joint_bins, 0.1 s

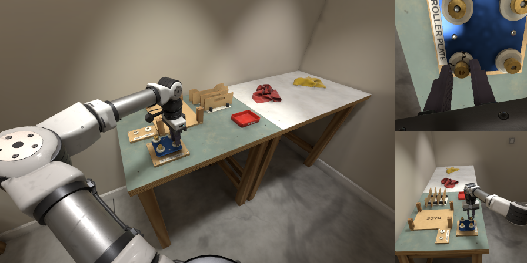R joints -74 110 91 99 70 86 -161, 709 199 76, 1 0 -100, 68 73 1, 23. Torso joints 558. Base. Camera 254 17 511, 76 15 -63, 19 -98 0

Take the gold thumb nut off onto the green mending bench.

128 124 125 128 131 131 169 52 128 128 128 128
